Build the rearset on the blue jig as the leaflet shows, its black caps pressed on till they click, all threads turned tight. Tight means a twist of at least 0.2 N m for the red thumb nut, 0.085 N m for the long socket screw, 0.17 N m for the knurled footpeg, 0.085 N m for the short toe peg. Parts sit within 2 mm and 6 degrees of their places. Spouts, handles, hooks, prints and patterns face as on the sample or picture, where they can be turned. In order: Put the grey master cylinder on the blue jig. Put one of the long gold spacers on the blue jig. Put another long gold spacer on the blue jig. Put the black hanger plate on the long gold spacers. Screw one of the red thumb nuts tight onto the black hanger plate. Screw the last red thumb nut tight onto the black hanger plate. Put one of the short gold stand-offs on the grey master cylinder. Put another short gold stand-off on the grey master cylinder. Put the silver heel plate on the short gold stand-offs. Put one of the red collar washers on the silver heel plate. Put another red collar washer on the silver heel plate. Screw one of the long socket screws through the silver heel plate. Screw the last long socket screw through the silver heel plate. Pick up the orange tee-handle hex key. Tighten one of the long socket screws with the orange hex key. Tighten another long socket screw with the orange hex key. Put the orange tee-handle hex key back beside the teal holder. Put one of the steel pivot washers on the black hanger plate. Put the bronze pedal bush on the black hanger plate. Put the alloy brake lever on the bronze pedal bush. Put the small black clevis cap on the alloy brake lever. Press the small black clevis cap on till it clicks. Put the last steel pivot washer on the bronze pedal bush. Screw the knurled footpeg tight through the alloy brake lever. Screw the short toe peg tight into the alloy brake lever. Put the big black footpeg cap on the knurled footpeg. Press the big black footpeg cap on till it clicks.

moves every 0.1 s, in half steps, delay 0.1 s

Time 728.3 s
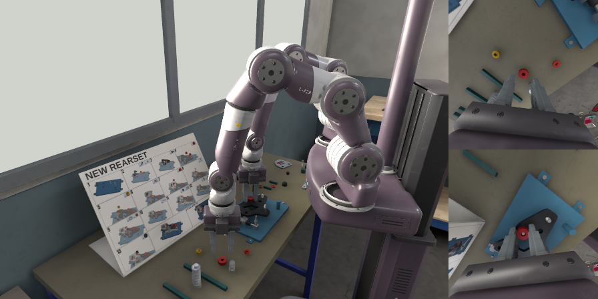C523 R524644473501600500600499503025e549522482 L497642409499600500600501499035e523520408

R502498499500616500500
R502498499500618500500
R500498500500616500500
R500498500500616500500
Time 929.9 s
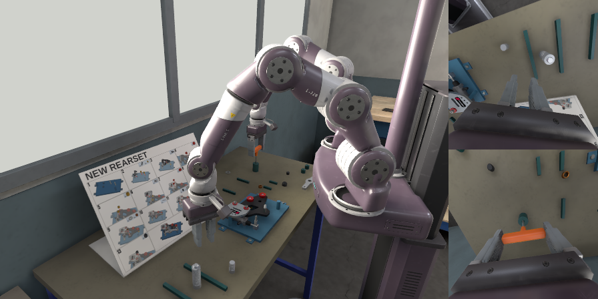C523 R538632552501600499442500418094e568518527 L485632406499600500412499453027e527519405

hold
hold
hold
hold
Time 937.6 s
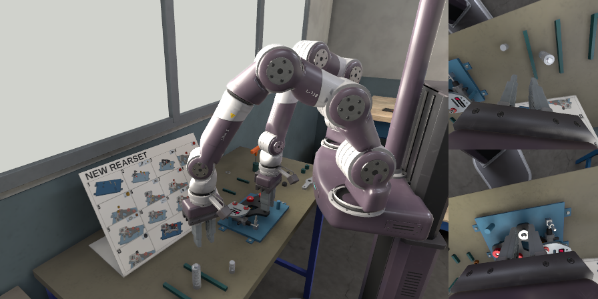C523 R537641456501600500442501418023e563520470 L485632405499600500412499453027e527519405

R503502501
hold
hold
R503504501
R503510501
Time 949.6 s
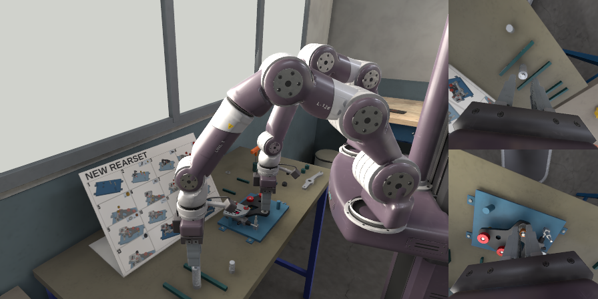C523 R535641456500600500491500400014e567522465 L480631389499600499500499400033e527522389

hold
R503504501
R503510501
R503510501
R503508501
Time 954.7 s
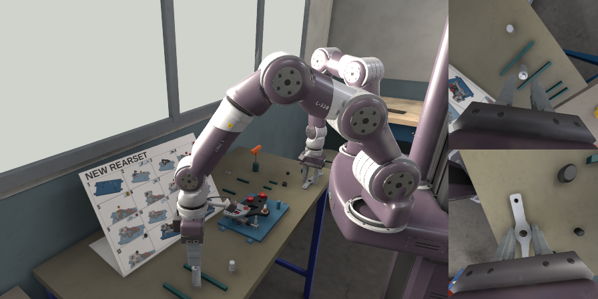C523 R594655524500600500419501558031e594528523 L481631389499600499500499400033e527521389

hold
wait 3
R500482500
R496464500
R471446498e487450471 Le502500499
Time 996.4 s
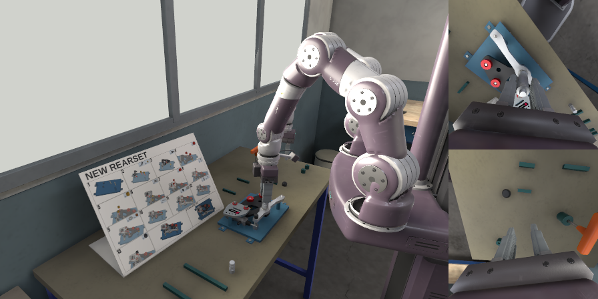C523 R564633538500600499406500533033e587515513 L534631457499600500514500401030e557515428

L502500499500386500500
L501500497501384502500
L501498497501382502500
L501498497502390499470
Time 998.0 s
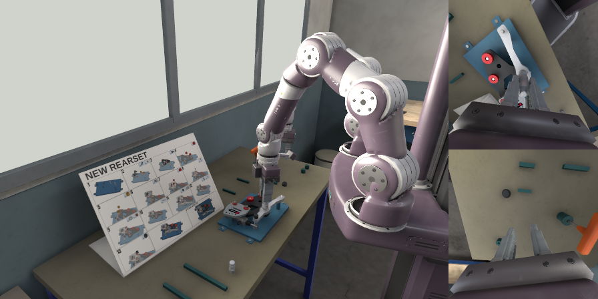C523 R564633538500600499406500533033e587515513 L534631457500600500509500400021e557515428

L501498497500618500500
L501498497500616500500
L501498497500618500500
L501498497500616500500
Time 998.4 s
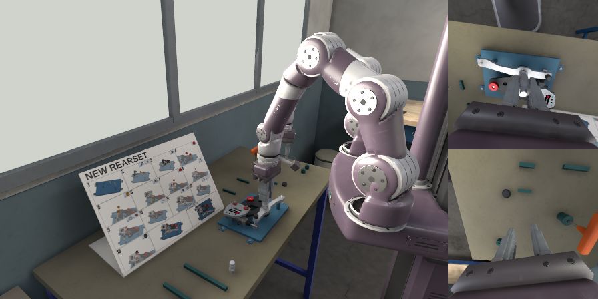C523 R564633538500600499406500533033e587515513 L534631457499600500429500429021e557515428

L501498497502616499500
L500498496502616499500
L500498496500616500500
L500498496500616500500
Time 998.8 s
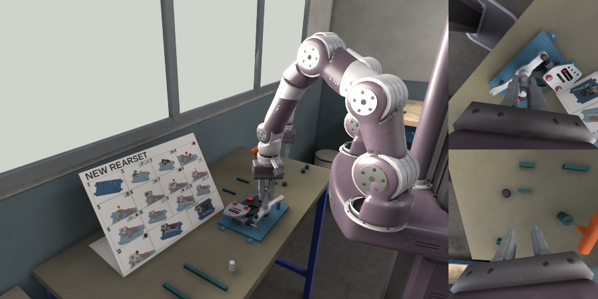C523 R564633539500600499406500533033e587515513 L534631458499600500400499509021e557515428

L500498496500616500500
L500498496500616500500
L500498496500616500500
L500498496500616500500
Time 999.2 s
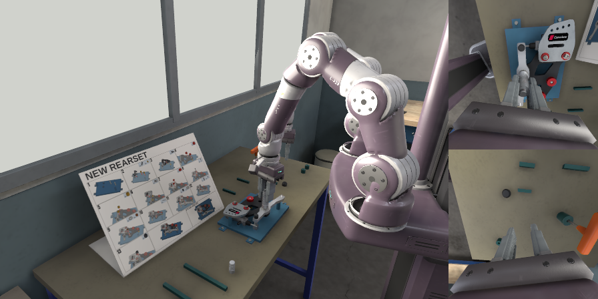C523 R564633539500600499406500533033e586515513 L534631457499600500443499582021e557515428

L498498496500616500500
L498498496500616500500
Re502500499 L498498496500618500500e495496504
L499498498500610500500
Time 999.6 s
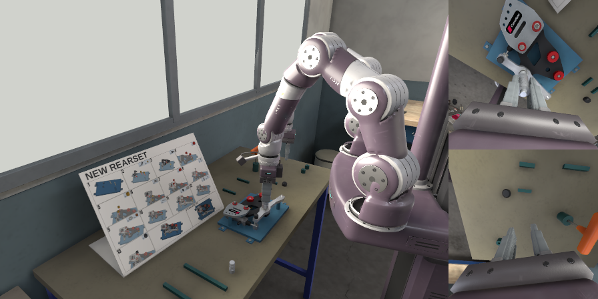C523 R564633538500600499406500533033e586515513 L534631457499600501526500597021e557515428

L499498498500568500500
L499498498500524500500
hold
hold
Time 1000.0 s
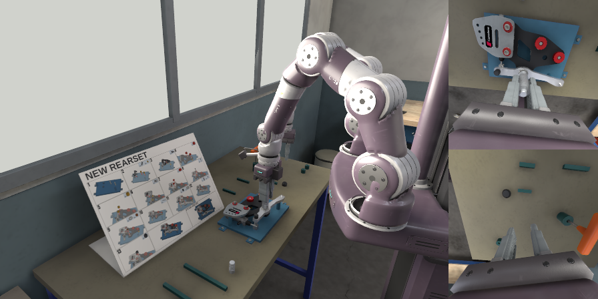C523 R564633538500600499406500533033e587515513 L534631457499600501563500577021e556515428

L499498498500498500510
L499498498500498500509
hold
hold
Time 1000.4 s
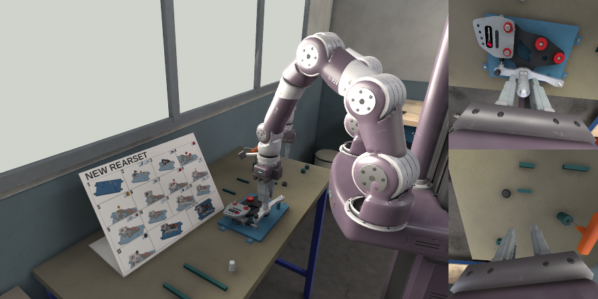C523 R564633538500600499406500533033e587515513 L534631457499600501563500578030e556515428

L503498497500492500500
L503498497500452500500
L501498497500408500500
L499498498500388500500
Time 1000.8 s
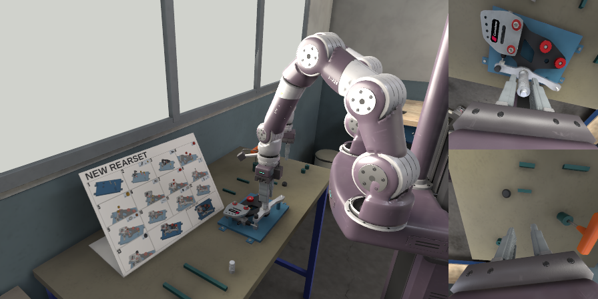C523 R564633538500600499406500533033e587515513 L534631457499600500542500591030e556515428

L501500497500384500500
L501500497500384500500
L501498497500382500500
L502498499500382500500
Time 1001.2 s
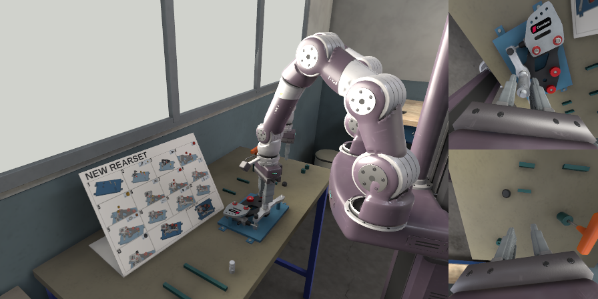C523 R564633538500600499406500533033e587515513 L534631457500600501458499591030e556515428

L504498498500384500500
L501498497500384500500
L501498497500382500500
L501498497500382500500
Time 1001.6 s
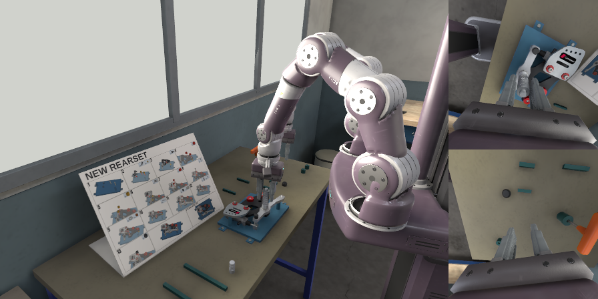C523 R564633538500600499406500533033e587515513 L534631457500600501403499526030e556515428

L501498497500384500500
L501500497500384500500
L501500497500384500500
L502498499500384500500
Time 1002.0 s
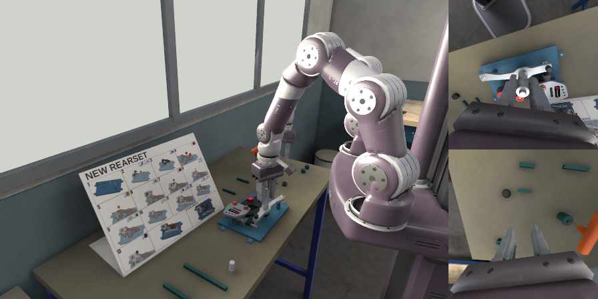C523 R564633538500600499406500533033e587515513 L534631457499600501418500442030e556515428

L502498499500384500500
L501498497500384500500
L501498497500382500500
L501498497500384500500
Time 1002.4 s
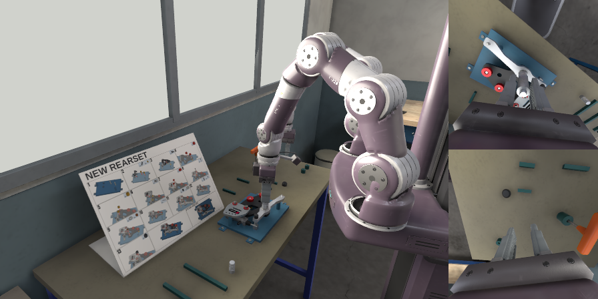C523 R564633538500600499406500533033e587515513 L534631457499600500491500400030e556515428

L501500497500382500500
L501500497500384500500
L501498497501384502500
L501498497501382502500
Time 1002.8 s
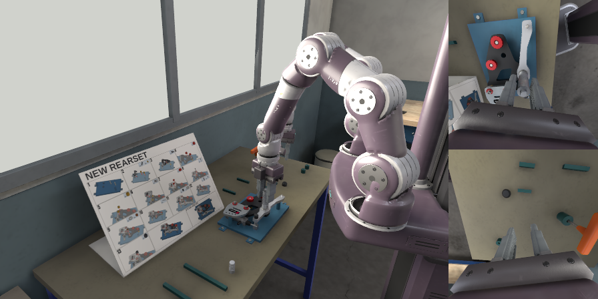C523 R564633538500600499406500533033e587515513 L534631457500600500571500429030e556515428

L503498497502390499470
L501498497502432499500
L501498497500476500500
hold
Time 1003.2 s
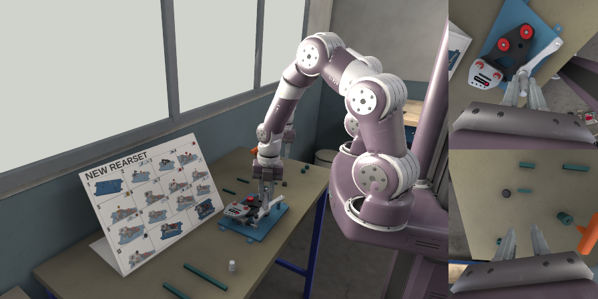C523 R564633538500600499406500533033e587515513 L534631457500600501599500485021e556515428

L501500497500508500500
L501500497500548500500
L501500497500592500500
L501500497500612500500
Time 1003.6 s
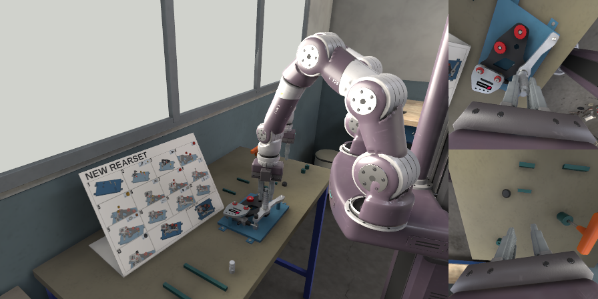C523 R564633538500600499406500533033e587515513 L534631457500600501592501462021e556515428

L501500497500616500500
L501500497501618502500
L501500497501616502500
L501500497500616500500
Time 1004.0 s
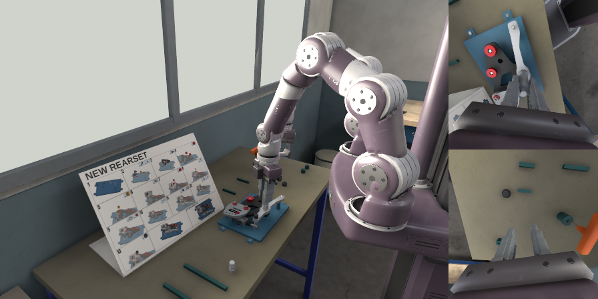C523 R564633539500600499406500533033e587515513 L534631457500600501530501405021e556515428

L501500497500616500500
L501500497501618502500
L501500497500618500500
L501500497500616500500
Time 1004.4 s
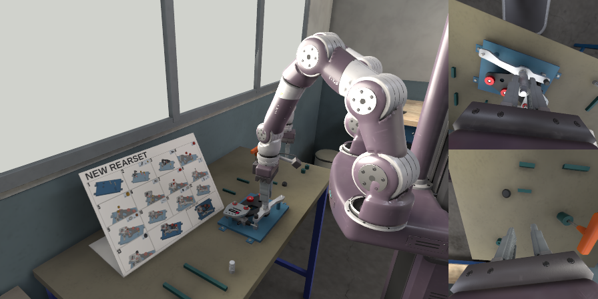C523 R564633539500600499406500533033e587515513 L534631457500600500446500416021e556515428

L501500497501616502500
L500500496500616500500
L500500496500618500500
L500500496500618500500
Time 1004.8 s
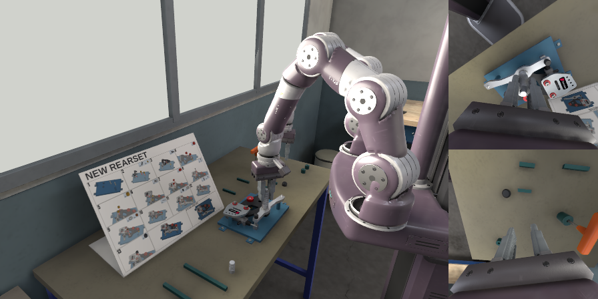C523 R564633539500600499406500533033e587515513 L534631458499600500401499487021e556515428

L500500496500616500500
L500500496502616499500
L500500496502616499500
L500500496500618500500
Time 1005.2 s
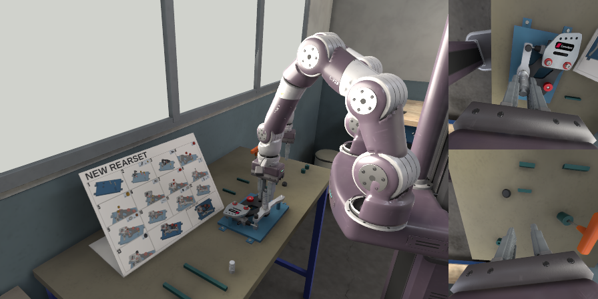C523 R564633539500600499406500533033e587515513 L534631458499600500426499568021e557515428

L498500496500616500500
L498500496500616500500
L498500496500618500500
L498500496500616500500
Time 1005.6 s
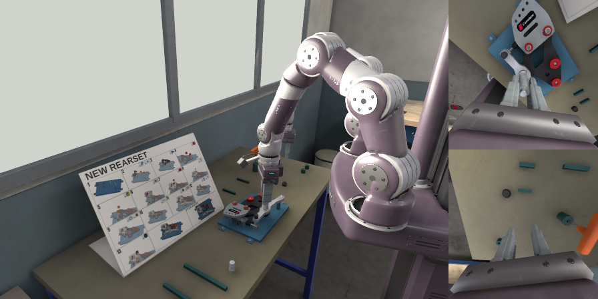C523 R564633538500600499406500533033e587515513 L534631457499600501505500600021e557515428

L498500496500608500500
L499500498500568500500
L499498498500524500500
hold
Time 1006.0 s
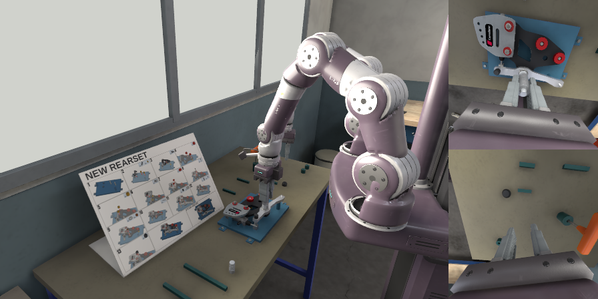C523 R564633538500600499406500533033e587515513 L534631457499600501562500578021e557515428

L499498498500500500500
hold
L499498498500500500510
L499498498500500500509
hold
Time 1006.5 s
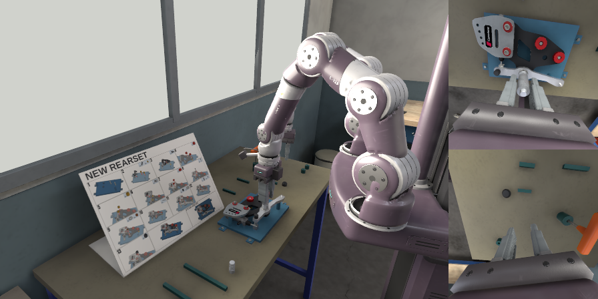C523 R564633538500600499406500533033e587515513 L534631457499600501563500577031e557515428

hold
L501500497500490500500
L501500497500450500500
L501498497500408500500
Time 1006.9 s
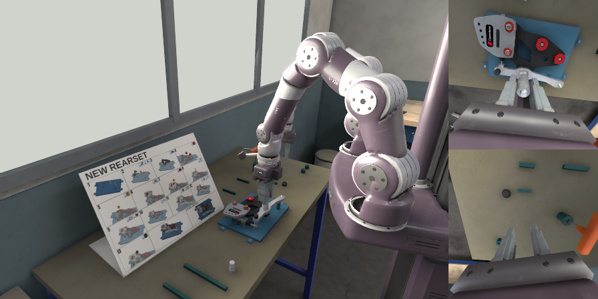C523 R564633538500600499406500533033e587515513 L534631457499600500557500582030e556515428

L501498497500388500500
L501498497500384500500
L502498499500384500500
L502498499500384500500
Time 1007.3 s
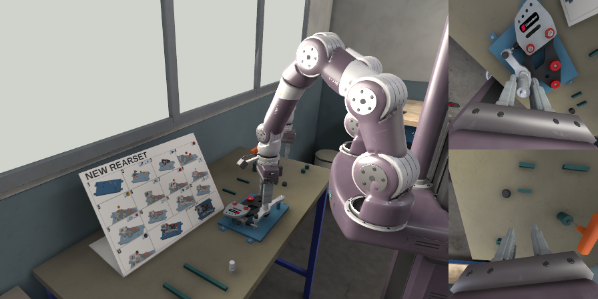C523 R564633538500600499406500533033e587515513 L534631457500600501478499598030e556515428

L501498497500384500500
L501500497500384500500
L501500497500384500500
L501498497500382500500
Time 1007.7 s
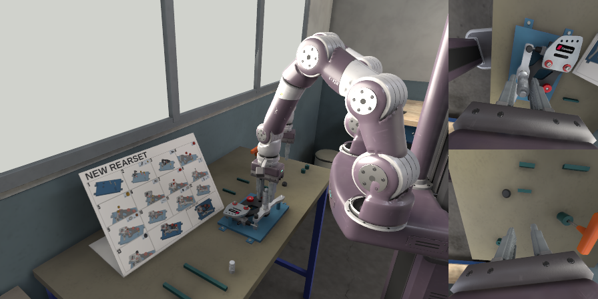C523 R564633538500600499406500533033e587515513 L534631457500600501411499546030e556515428

L501498497500384500500
L501498497500384500500
L501498497500384500500
L502498499500384500500
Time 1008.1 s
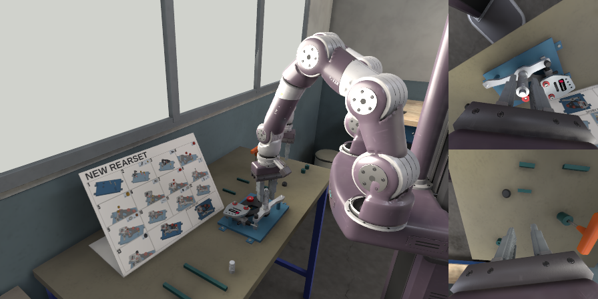C523 R564633538500600499406500533033e587515513 L534631457499600501408500462030e556515428

L502500499500384500500
L501500497500384500500
L501498497500384500500
L501498497500382500500
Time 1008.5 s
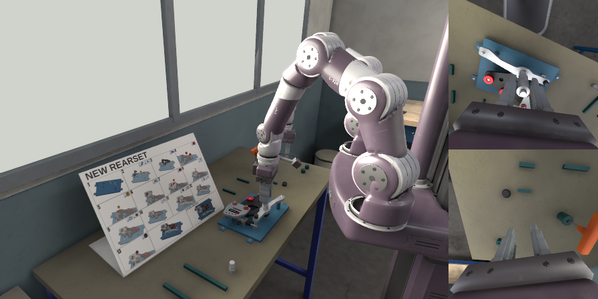C523 R564633538500600499406500533033e587515513 L534631457499600500470500405030e556515428

L501498497500384500500
L501498497500384500500
L501498497500384500500
L501498497501382502500
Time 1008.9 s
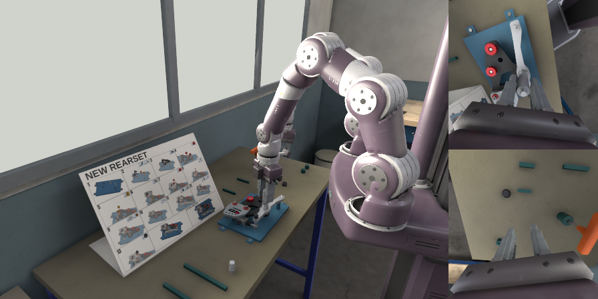C523 R564633538500600499406500533033e587515513 L534631457500600500554500416030e556515428

L501498497501382502500
L504500498502392499470
L502500499502432499500
L501498497500476500500
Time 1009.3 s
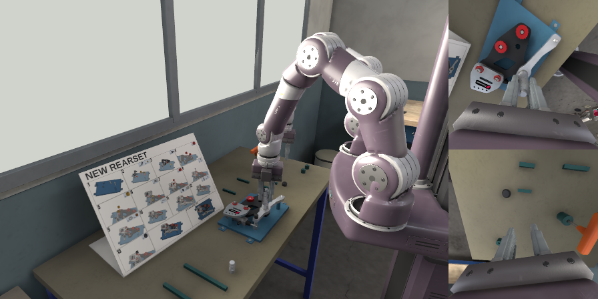C523 R564633538500600499406500533033e587515513 L534631457500600501598500481021e557515428

hold
L501498497500508500500
L501498497500550500500
L501498497500592500500
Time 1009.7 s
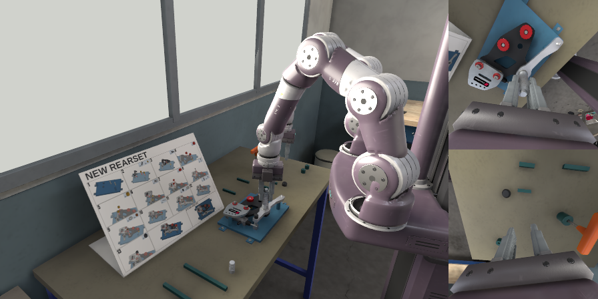C523 R564633539500600499406500533033e587515513 L534631457500600501598500479021e556515428

L501498497500612500500
L501498497501616502500
L501498497501616502500
L501498497500618500500
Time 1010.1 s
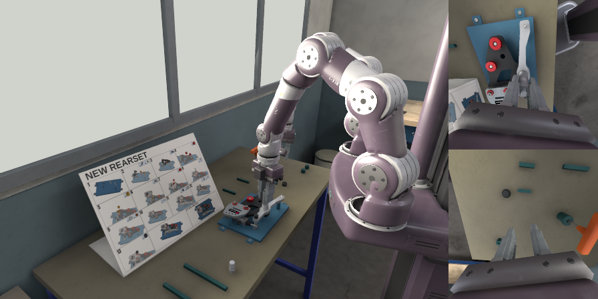C523 R564633539500600499406500533033e587515513 L534631457500600501550501414021e557515428

L501498497500618500500
L501498497501616502500
L501498497501616502500
L501498497500618500500
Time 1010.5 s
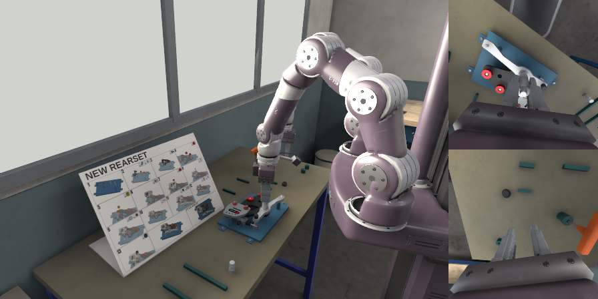C523 R564633539500600499406500533033e587515513 L534631457500600500466500406021e557515428

L501498497500616500500
L501498497500616500500
L501498497502616499500
L500498496502616499500
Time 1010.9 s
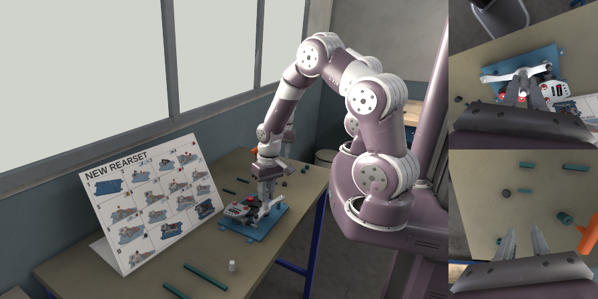C523 R564633538500600499406500533033e587515513 L534632457499600500406500466021e557515428

L500498496500616500500
L500498496500616500500
L500498496502618499500
L500498496500616500500
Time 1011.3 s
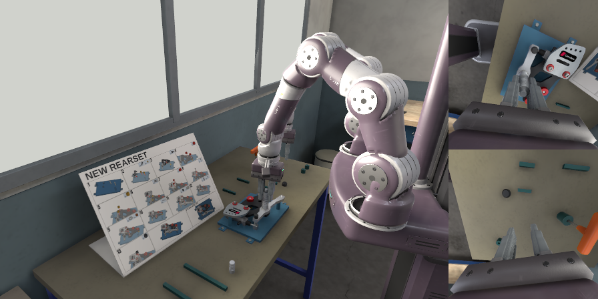C523 R564633539500600499406500533033e587515513 L534632457499600500414499550021e557515428

L500498496500616500500
L500498496500616500500
L498498496500616500500
L498498496500616500500
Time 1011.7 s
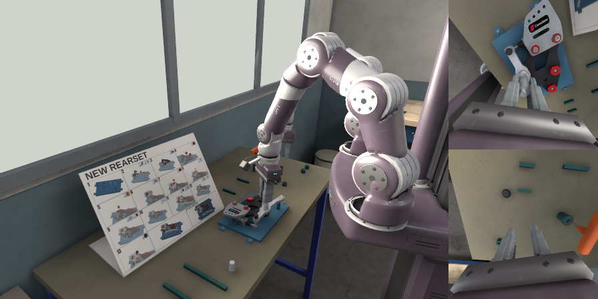C523 R564633538500600499406500533033e587515513 L534632457499600500483499598021e557515428

L499498498500618500500
L499498498500610500500
L499498498500570500500
hold
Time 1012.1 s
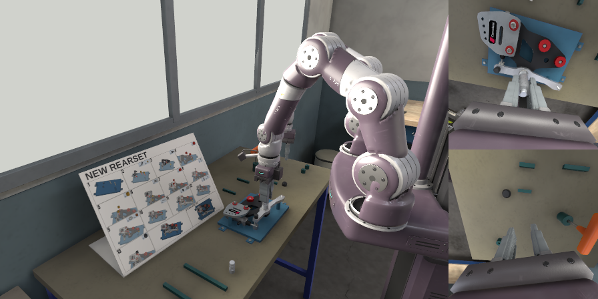C523 R564633538500600499406500533033e587515513 L534632457499600501559500580021e557515428

hold
hold
L499498498500500500510
L499498498500500500509
hold
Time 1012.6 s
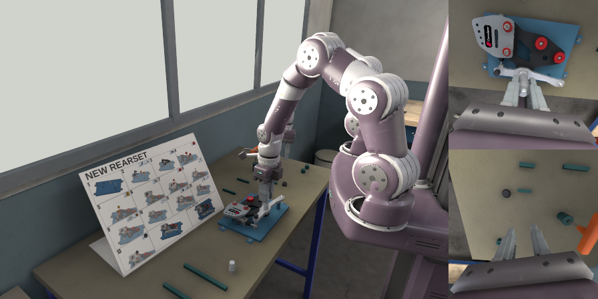C523 R564633538500600499406500533033e587515513 L534632457499600501563500577022e557515428

hold
L503498497500472500500
L503498497500426500500
L501498497500396500500
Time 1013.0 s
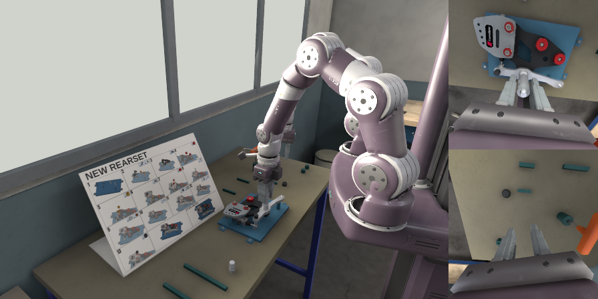C523 R564633538500600499406500533033e587515513 L534632457499600500557500582030e557515428

L501500497500384500500
L501500497500384500500
L501498497500384500500
L501498497500384500500
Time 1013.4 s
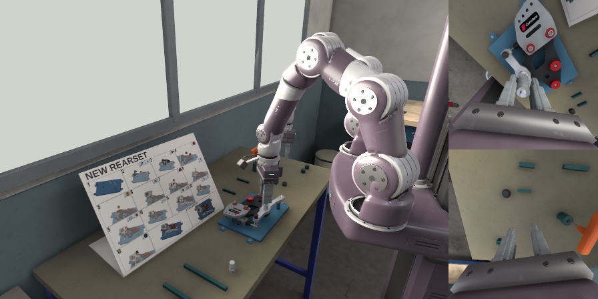C523 R564633538500600499406500533033e587515513 L534632457500600500478499598030e556515428

L501498497500384500500
L502498499500382500500
L502498499500384500500
L501498497500384500500
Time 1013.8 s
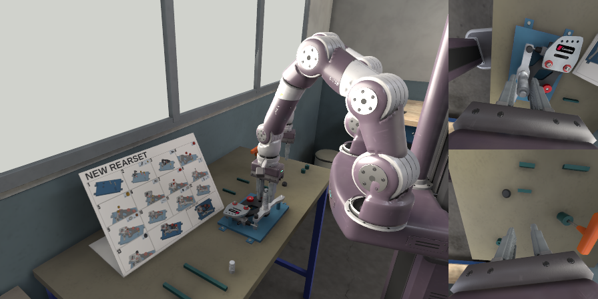C523 R564633538500600499406500533033e587515513 L534632457500600501411499546030e556515428

L501498497500384500500
L501498497500382500500
L501498497500384500500
L501500497500382500500
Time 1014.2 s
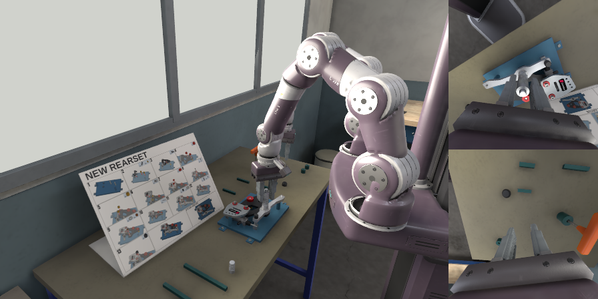C523 R564633538500600499406500533033e587515513 L534631457499600501408500462030e557515428

L501500497500384500500
L502498499500384500500
L502498499500382500500
L501498497500384500500
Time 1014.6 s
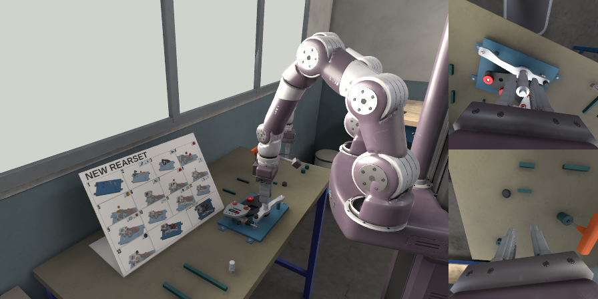C523 R564633538500600499406500533033e587515513 L534632457499600500470500405030e557515428

L501498497500384500500
L501498497500382500500
L501498497500384500500
L501498497501384502500
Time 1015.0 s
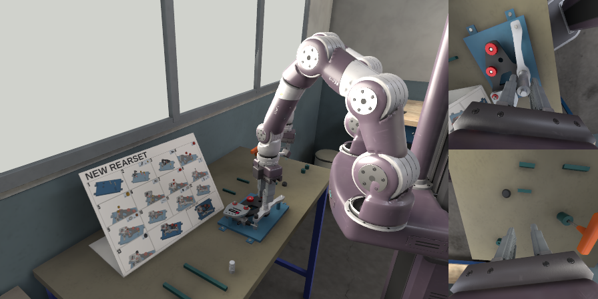C523 R564633538500600499406500533033e587515513 L534631457500600500555500416030e556515428

L501498497501382502500
L503500497500410500470
L501500497500458500500
hold
